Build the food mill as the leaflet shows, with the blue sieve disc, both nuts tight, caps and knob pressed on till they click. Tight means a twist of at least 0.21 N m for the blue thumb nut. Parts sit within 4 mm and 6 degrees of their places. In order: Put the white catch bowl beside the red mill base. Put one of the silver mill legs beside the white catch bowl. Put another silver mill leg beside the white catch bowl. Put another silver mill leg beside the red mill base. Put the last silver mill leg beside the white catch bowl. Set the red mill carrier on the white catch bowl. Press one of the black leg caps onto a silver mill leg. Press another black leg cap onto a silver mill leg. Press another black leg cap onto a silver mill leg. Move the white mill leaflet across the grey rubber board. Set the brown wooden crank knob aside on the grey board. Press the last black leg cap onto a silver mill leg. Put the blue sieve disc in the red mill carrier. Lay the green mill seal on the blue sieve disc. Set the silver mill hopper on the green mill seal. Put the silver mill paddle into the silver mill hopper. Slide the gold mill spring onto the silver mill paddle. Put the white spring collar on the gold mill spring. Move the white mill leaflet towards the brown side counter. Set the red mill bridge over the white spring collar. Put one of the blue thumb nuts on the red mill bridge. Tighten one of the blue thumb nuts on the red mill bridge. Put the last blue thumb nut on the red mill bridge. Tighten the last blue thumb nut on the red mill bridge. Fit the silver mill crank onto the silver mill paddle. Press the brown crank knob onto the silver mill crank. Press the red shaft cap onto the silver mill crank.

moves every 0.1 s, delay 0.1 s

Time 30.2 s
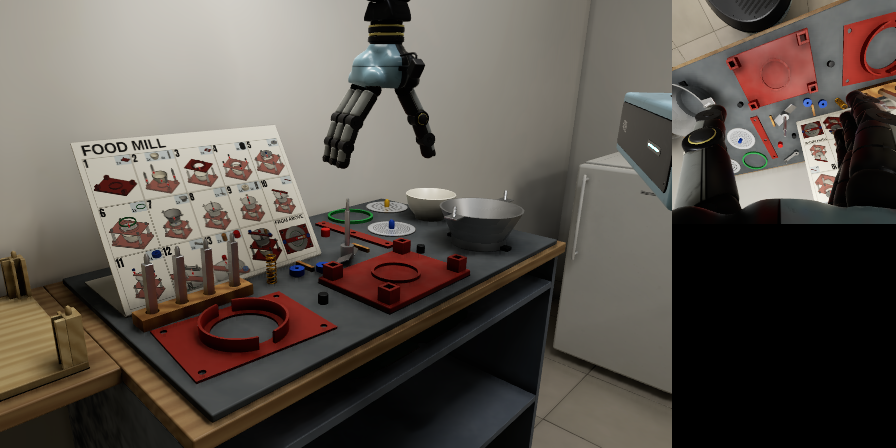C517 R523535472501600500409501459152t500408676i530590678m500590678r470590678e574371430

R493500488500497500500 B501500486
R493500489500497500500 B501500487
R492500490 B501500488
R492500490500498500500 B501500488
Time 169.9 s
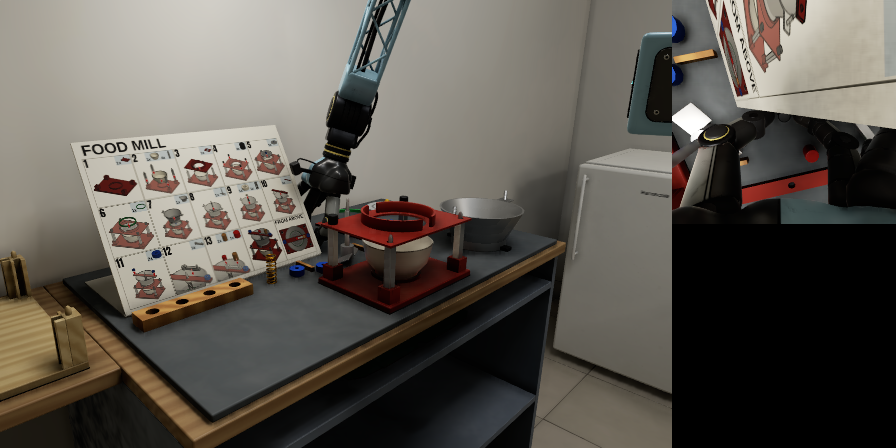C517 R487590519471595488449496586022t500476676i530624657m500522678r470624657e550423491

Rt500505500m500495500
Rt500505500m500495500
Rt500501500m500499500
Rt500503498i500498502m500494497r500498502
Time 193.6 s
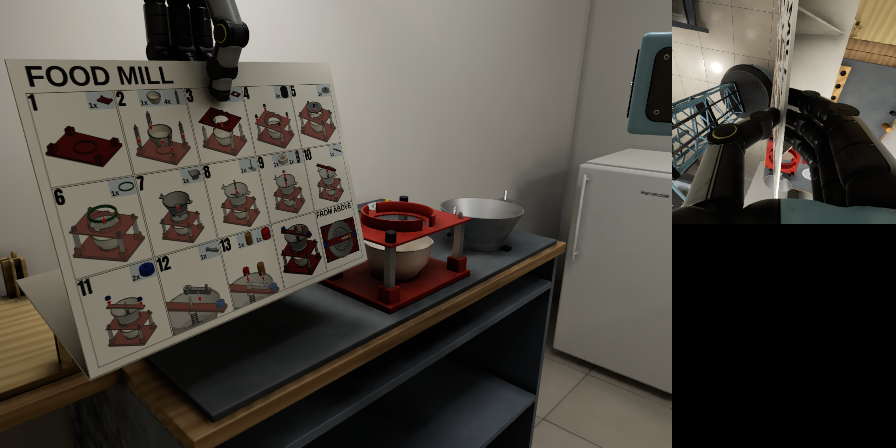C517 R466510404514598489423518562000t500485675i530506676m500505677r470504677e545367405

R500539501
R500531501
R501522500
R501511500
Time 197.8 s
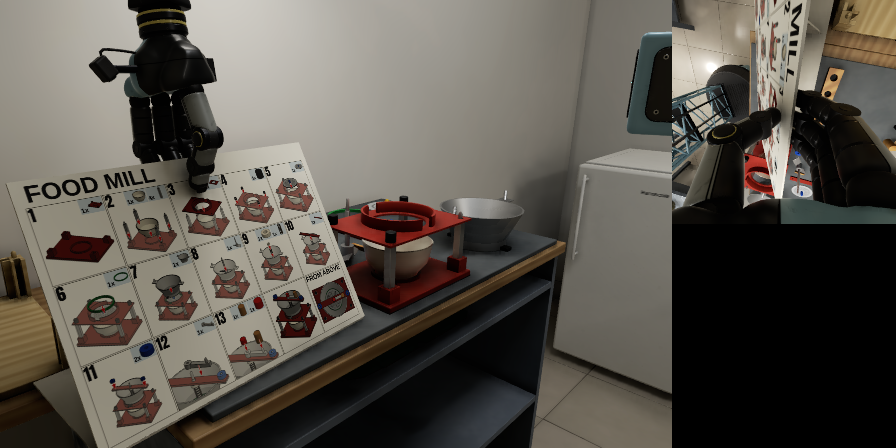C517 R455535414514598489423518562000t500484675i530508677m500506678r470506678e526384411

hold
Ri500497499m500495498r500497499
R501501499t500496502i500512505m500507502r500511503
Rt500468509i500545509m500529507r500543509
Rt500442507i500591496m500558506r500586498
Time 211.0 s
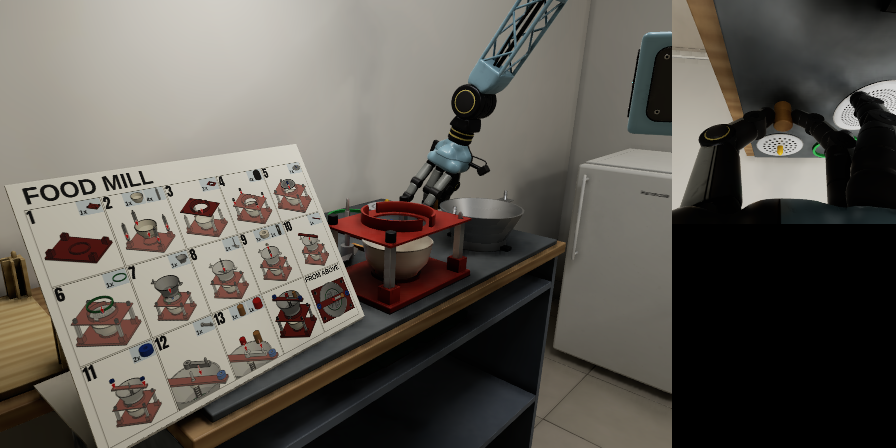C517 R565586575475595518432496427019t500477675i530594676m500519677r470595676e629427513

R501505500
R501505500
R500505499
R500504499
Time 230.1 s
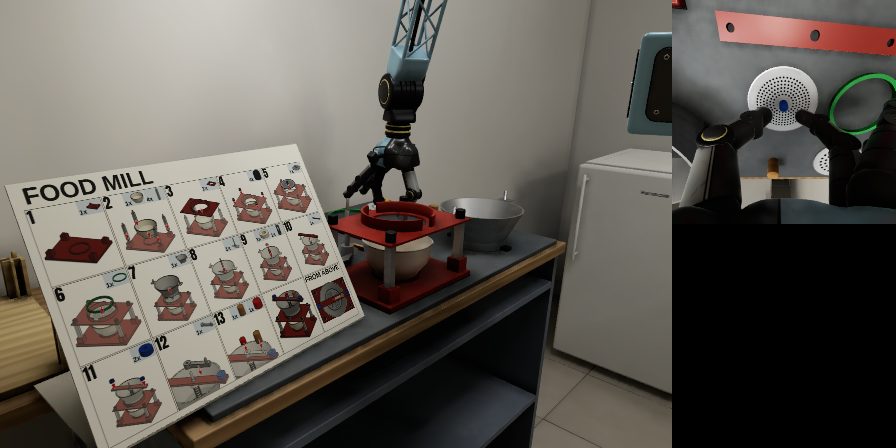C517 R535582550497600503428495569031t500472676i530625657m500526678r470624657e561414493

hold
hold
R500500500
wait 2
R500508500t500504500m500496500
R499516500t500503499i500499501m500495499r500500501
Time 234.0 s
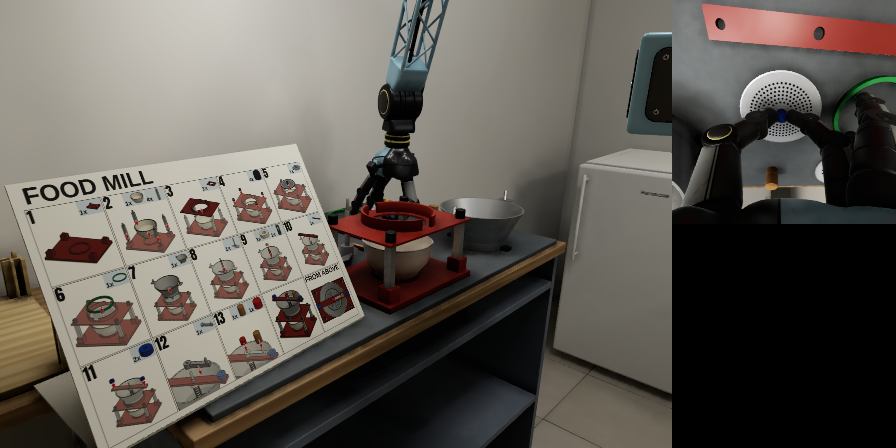C517 R535585550497600504428495569009t500479675i530599675m500512677r470603673e561416494

R500452499
R500449494t500509496m500485493r500498501
R499451486t500511496m500482492r500497502
R498457475499500500500t500513495m500479490r500496502
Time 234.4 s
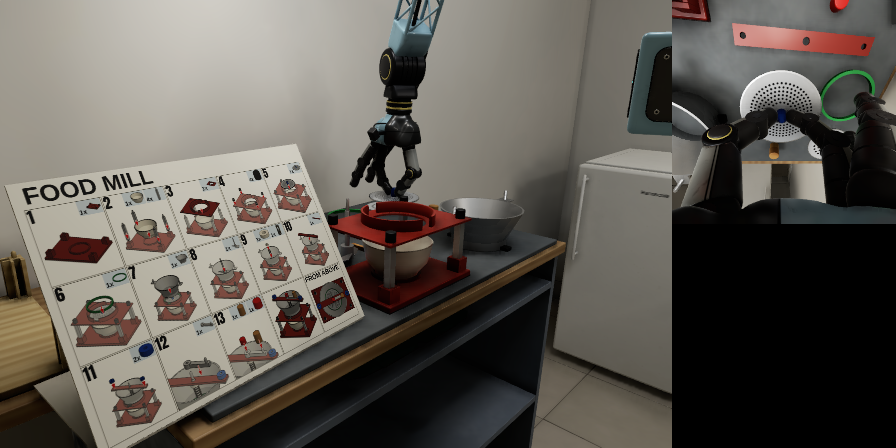C517 R534564547496600504428494569009t500480675i530599675m500512677r470601674e564399485

R497465466t500515494m500477488r500498501
R496475458t500517493m500474487
R495484452r500499500
R495492449
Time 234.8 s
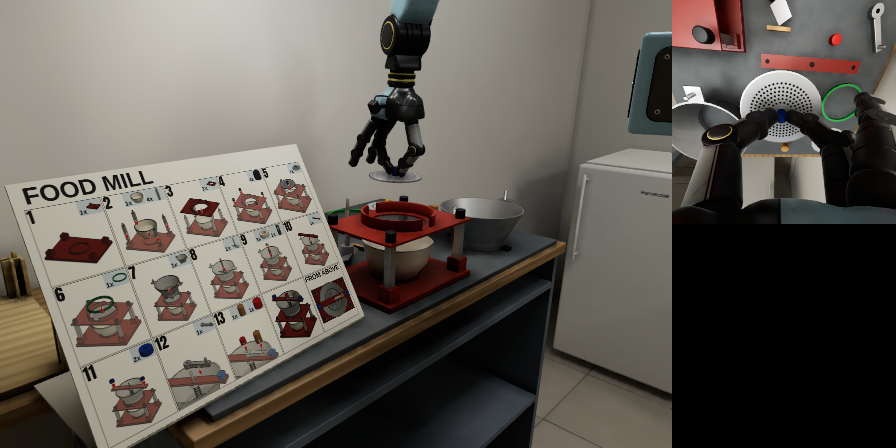C517 R533552530496600504428494569008t500480675i530599675m500511677r470598675e564385473

R496495449
R496496449r500498501
R495496449
R495496448
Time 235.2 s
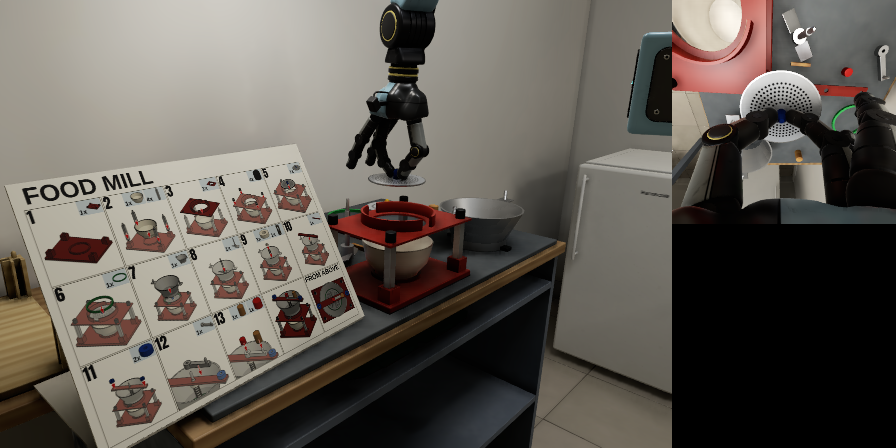C517 R532551507496600504428494569008t500480675i530599675m500511677r470596676e562378462

R495496448
R496497448
R496498450
R496500454
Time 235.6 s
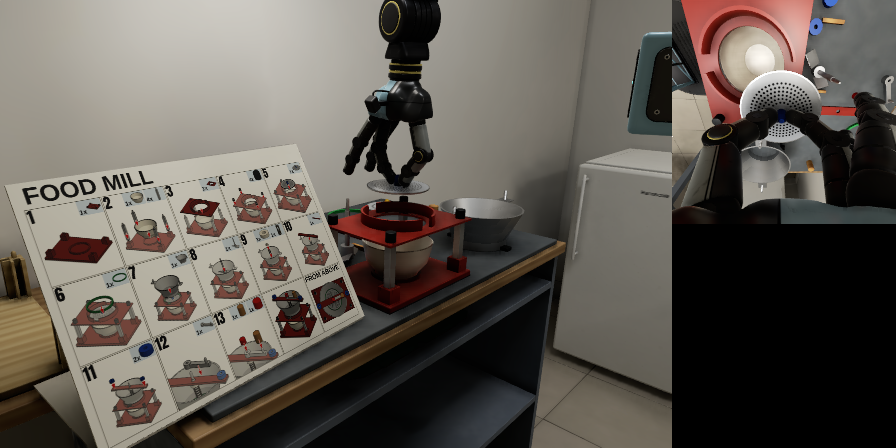C517 R531549485496600504428495569008t500480675i530599675m500511677r470595676e558372450

R497502460
R498507473
R499510485
R499508494
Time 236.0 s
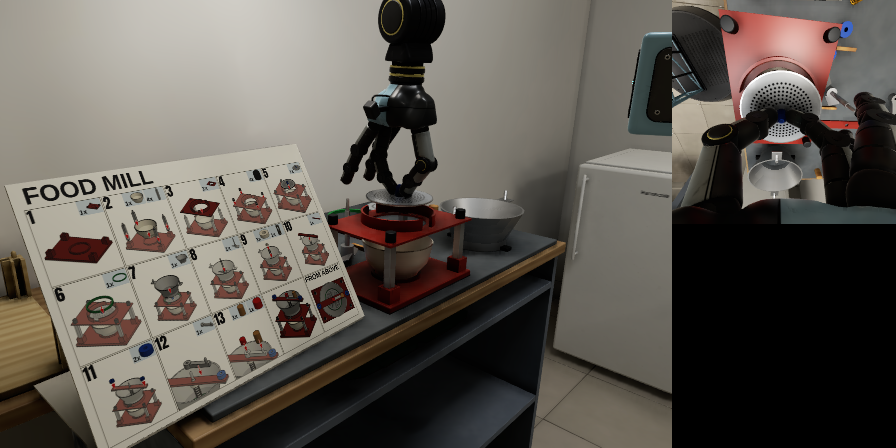C517 R530551473496600504428495569008t500480675i530599675m500511677r470595676e555371445

R500504498
hold
hold
hold
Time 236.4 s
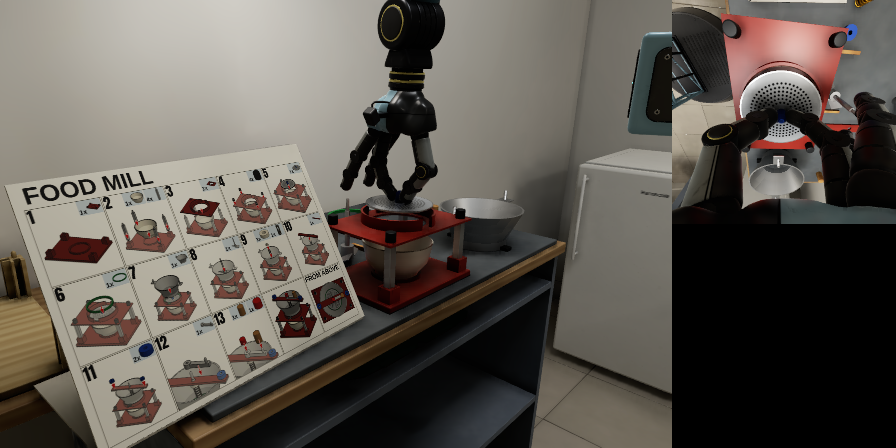C517 R530553472497600503428495569008t500480675i530599675m500511677r470595676e554373446

hold
R500499500
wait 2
R500500500
R499502499501500499500
R498503498
R498503498
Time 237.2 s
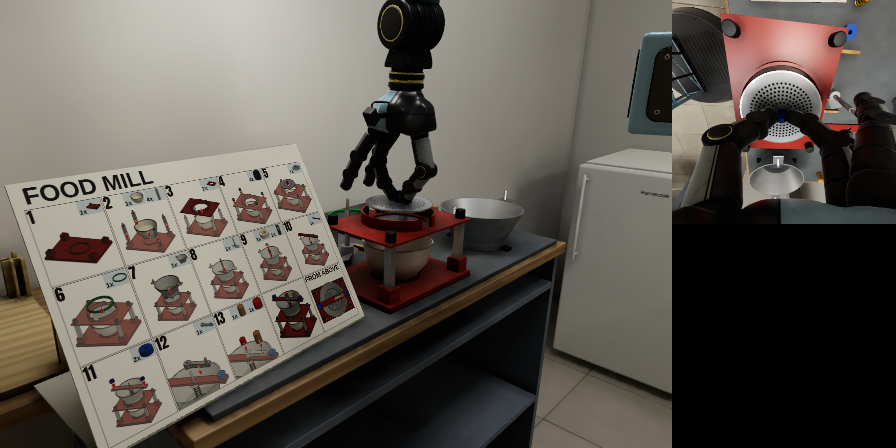C517 R530553472497600504428495569008t500480675i530599675m500511677r470595676e553373445

R500503500
R501504500
R500505499
R500505499
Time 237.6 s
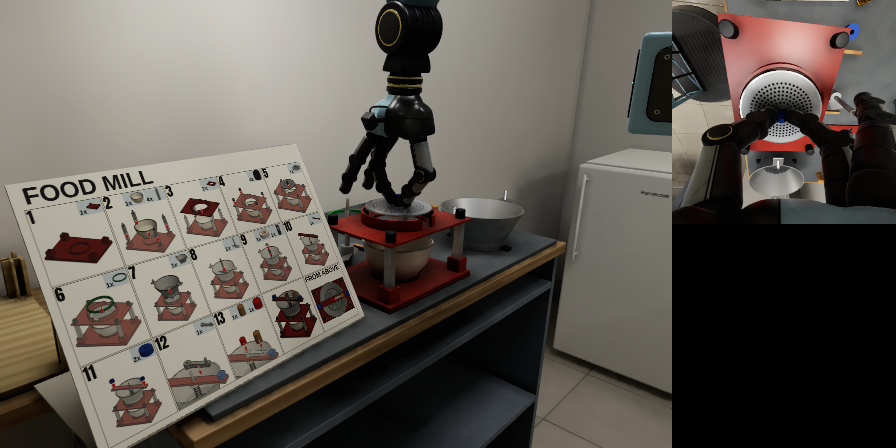C517 R530555472497600504428495569008t500480675i530599675m500511677r470595676e551374445

R500505500
R500505500
R500504500
R500504500
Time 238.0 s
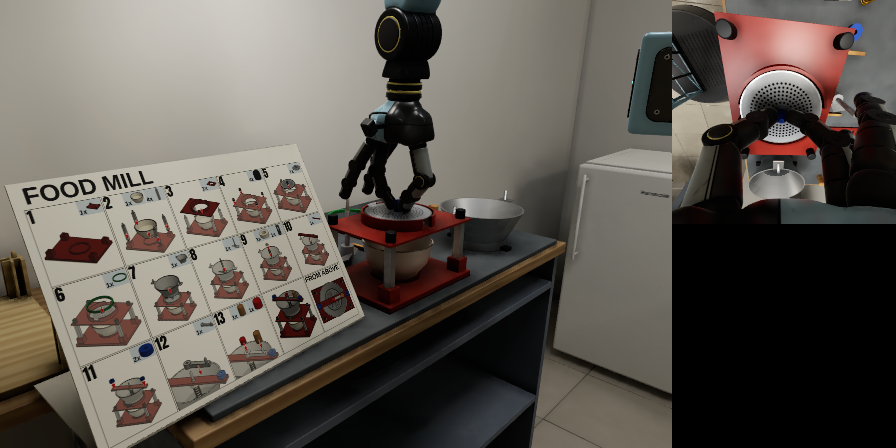C517 R529558471498600504428495569008t500480675i530599675m500511677r470595676e550376447

R500504500
R500505500
R501505500
R501505500
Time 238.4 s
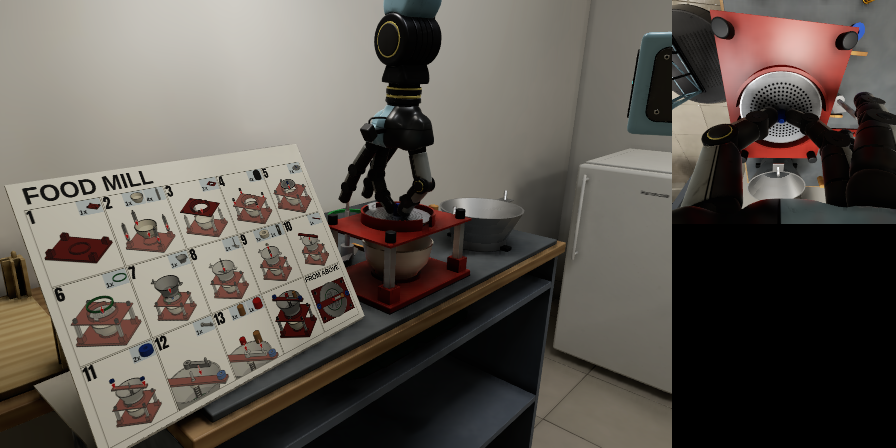C517 R529559471497600504428495569008t500480675i530599675m500511677r470595676e549378448

R500504500
R500504500
R500504500
R500499500
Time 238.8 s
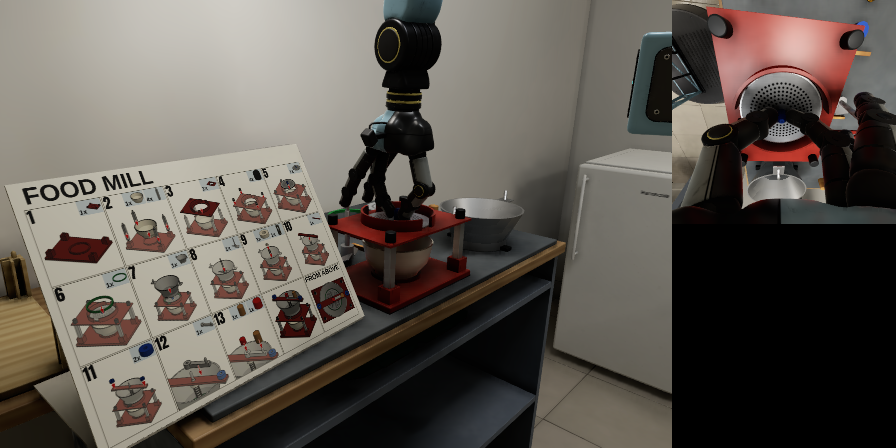C517 R530561471498600504428495569008t500480674i530599675m500512677r470595676e548379450

hold
R500500500
hold
hold
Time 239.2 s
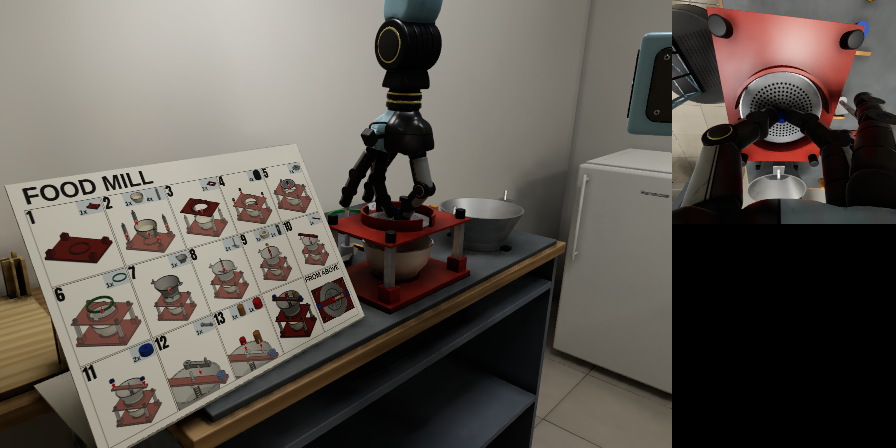C517 R530561471497600504428495569009t500480675i530599675m500512678r470595676e548379450

hold
Rt500510497m500485494
Rt500501500m500498500
Rt500499500m500501500
hold
Rt500499499m500500499
Rm500500499
Rt500496500m500504500
Rt500493501i500512492m500510500r500514492
Rt500491501i500519488m500510500r500517491
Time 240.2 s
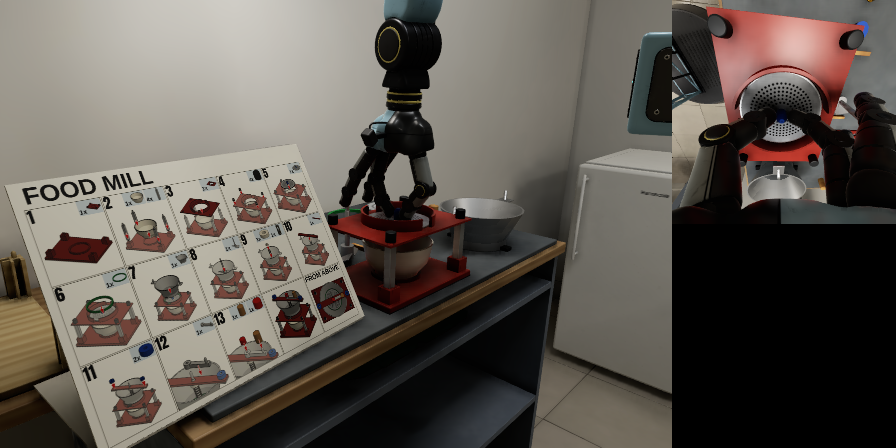C517 R530561471497600504428495569018t500476675i530601674m500517678r470597675e548379450

Rt500492501i500519487m500506500r500519489
R500496500t500493501i500514490r500515490
R500487500t500494501r500512490
R500481500t500500501
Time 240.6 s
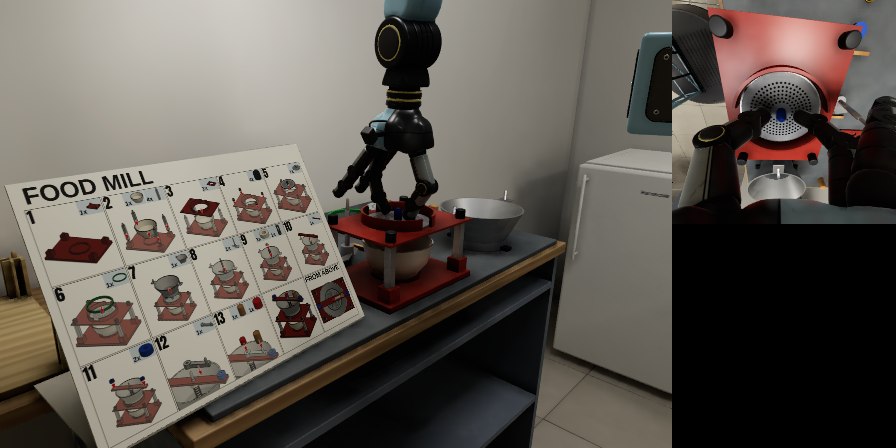C517 R529558472497600504428495569032t500468676i530619662m500523677r470618663e549377448

R501480500t500504500i500505496r500505496
R500485500t500506500i500505496r500505496
Rt500505500r500505496
Rt500504500
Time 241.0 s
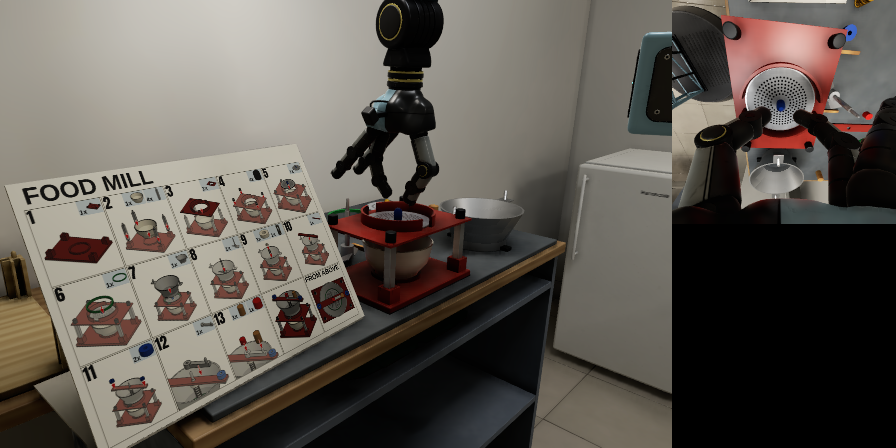C517 R530552471497600504428495569028t500472676i530623658m500523677r470623658e553372444

hold
Ri500502498r500501499
Rt500498501m500503501
Rt500483505m500517505
Rt500459506i500503497m500541506
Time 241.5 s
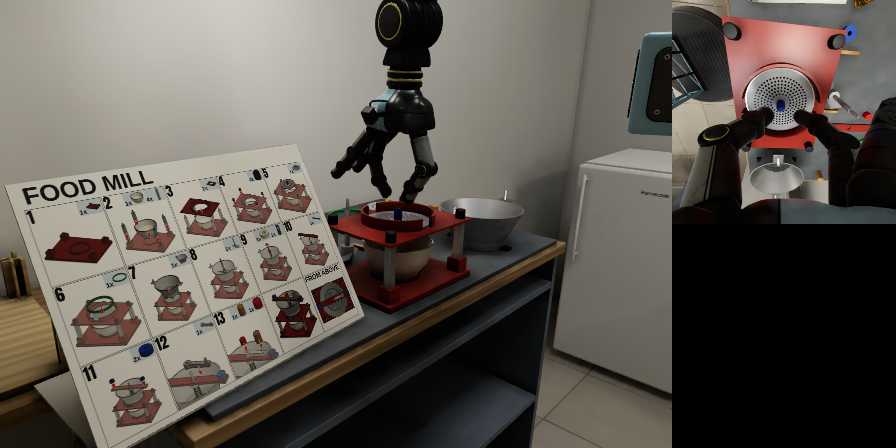C517 R529552471497600504428495569033t500471677i530623659m500528679r470625657e553372444

Rt500444501m500555501
Rt500449496m500550495
Rt500468494m500531494
Rt500483495
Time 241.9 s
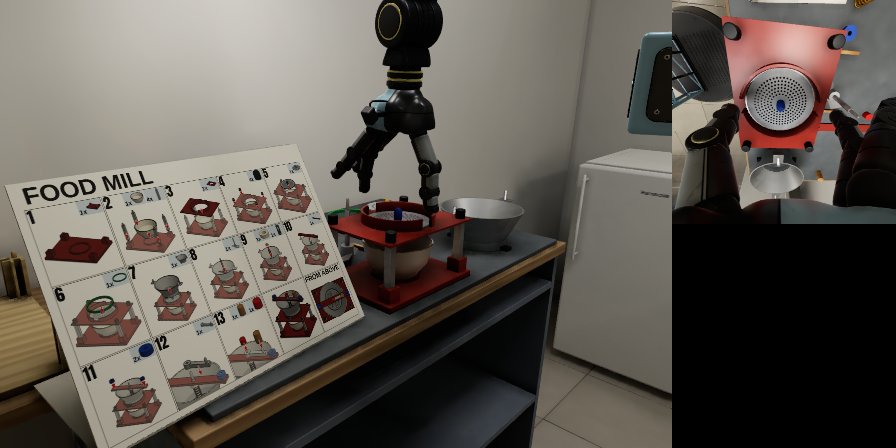C517 R529552471497600504428495569140t500419680i530623659m500582681r470625657e553372444

Rt500490497
Rt500494498
R500497502500501500500t500501499i500502498m500497500
R500492506500504500500t500507500m500494500
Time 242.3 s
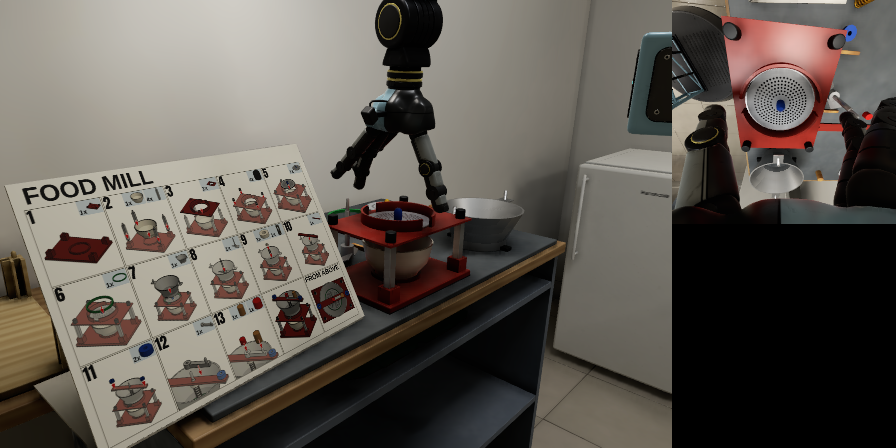C517 R530552471498600504428495569152t500407676i530623659m500590678r470625657e553372444

R500489510500507500500t500510500m500491500
R500490513500510500500t500510499m500490499
R499492517500512500500t500509499m500490499
R498495522500515500500t500508499m500490499
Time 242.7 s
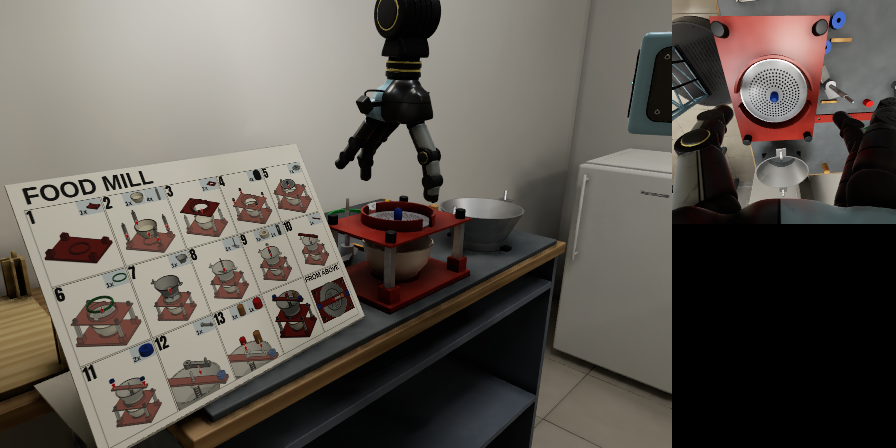C517 R529548477498600505439495579133t500420676i530622660m500577678r470625657e554370442

R499498524500518500500t500507500m500490500
R499501525500519500500t500507500m500489500
R499503525500518500500t500507500m500489500
R499503526500518500500t500507500m500489500
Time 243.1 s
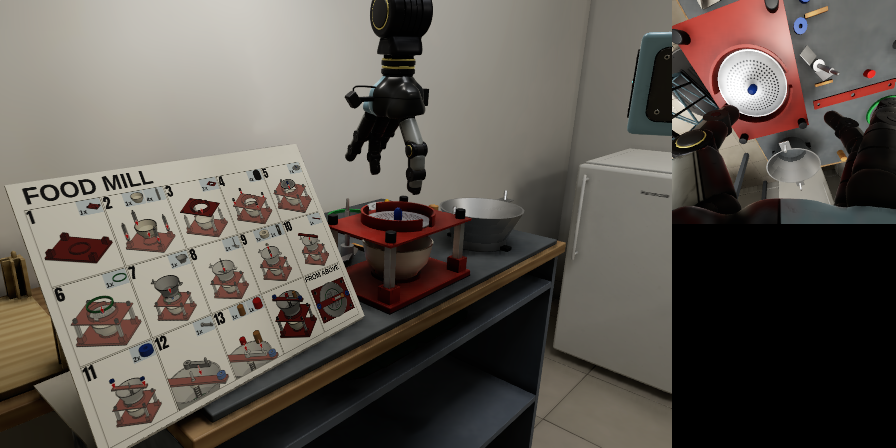C517 R528548487499600504460496591115t500427676i530622660m500566678r470625657e552372443

R499503526500519500500t500508499m500489500
R499504525500519500500t500508499m500488500
R499505525501518500500t500508500m500488499
R499505526501518500500t500509500m500488493
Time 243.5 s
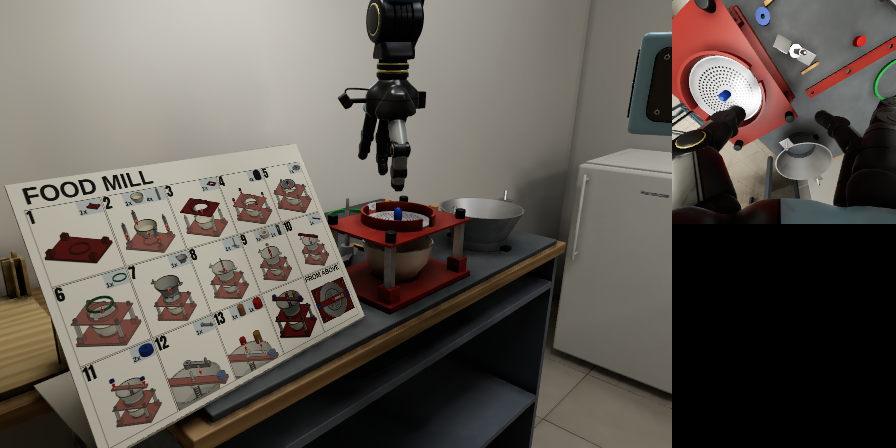C517 R528550499501600504491496599090t500437676i530622660m500550678r470625657e547378446

R499504526501519500500t500509500m500488488
R499504526500519500500t500510500m500489485
R499504525500518501500t500509500m500490489
R499505525501518501500t500510497m500491494
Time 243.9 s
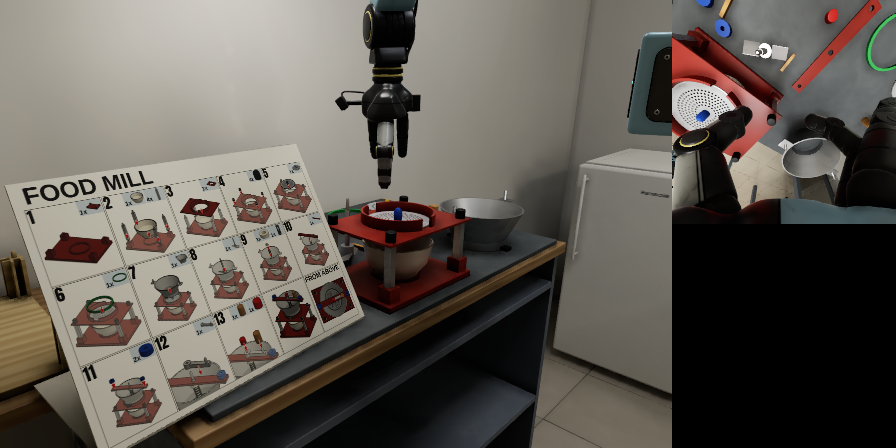C517 R527552510502600503519496598064t500447676i530622660m500534662r470625657e542384450

R499504526501519500500t500511492m500490498
R498504526500519500500t500511487m500494499
R498504526500518500500t500511485m500494500
R500505525501518500500t500510489m500495500
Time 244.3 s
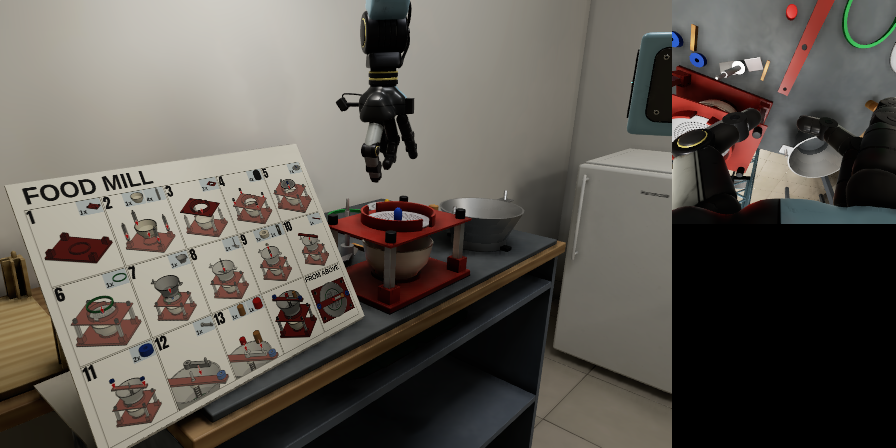C517 R526554522503600503546496589041t500461664i530622660m500526660r470625657e537391453

R499505525501518501500t500509494
R499504525501519501500t500507498
R499504526500519500500t500506500
R499504526500518500500t500505501
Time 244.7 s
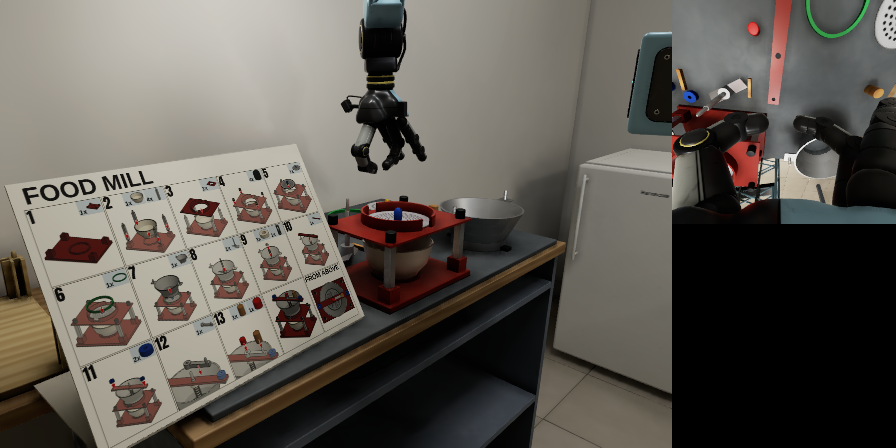C517 R526555531503600502567496574029t500470657i530622660m500522660r470625657e534397455

R499504520501515500500t500501500
R500502510t500503499i500502498m500495498r500498502
Rt500501500i500503497m500500499r500499500
hold
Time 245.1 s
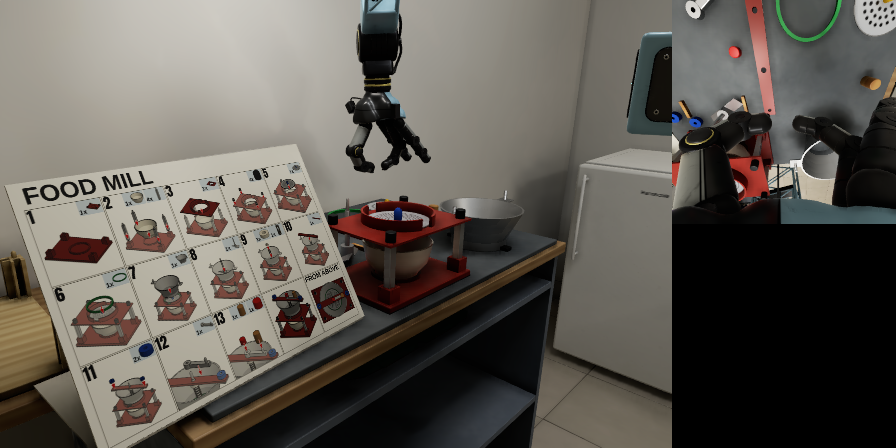C517 R525557538504600502579496561023t500473657i530621660m500520660r470624657e531403458

R500500500500500500500t500503501i500505496m500502501r500501499
Rt500503500
hold
R500501505500503500500i500501499
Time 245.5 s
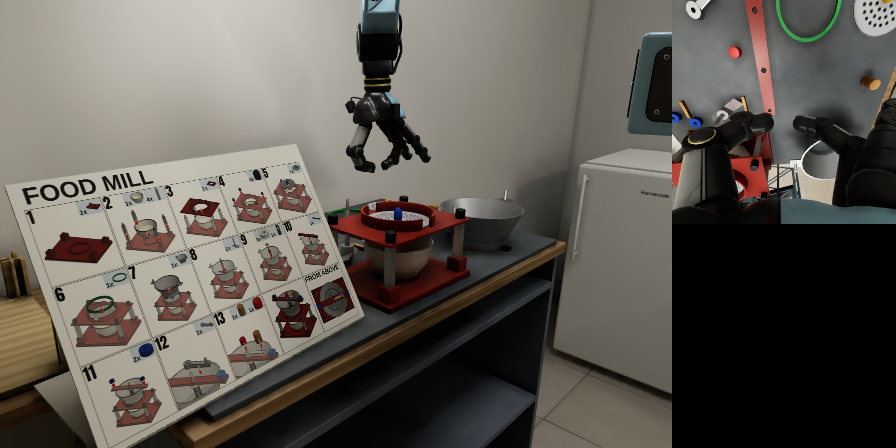C517 R525556538504600502579496561022t500476658i530625657m500521660r470625656e531403458

R500503515500511501500
R499505523500517501500
R499505526500519500500
R499504526500519500500
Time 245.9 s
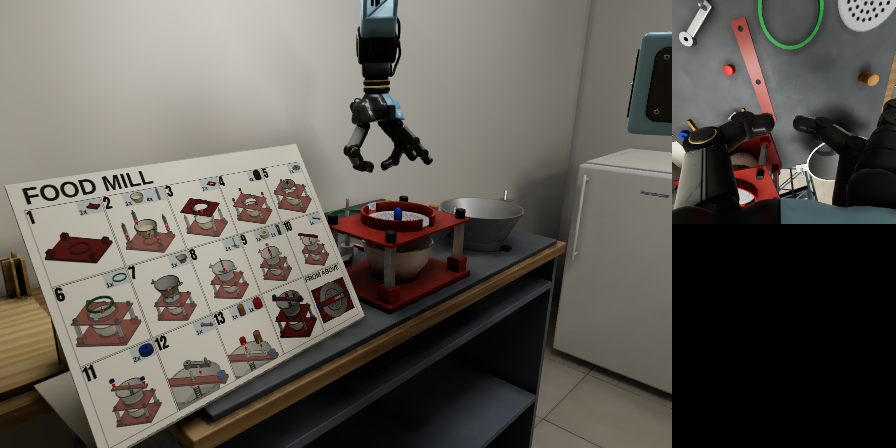C517 R525558546504600501590496543022t500476658i530625657m500521660r470625657e528410462

R499504526501519501500
R499506526501519501500
R499509525500518500500e494527511
R498510525500518500500
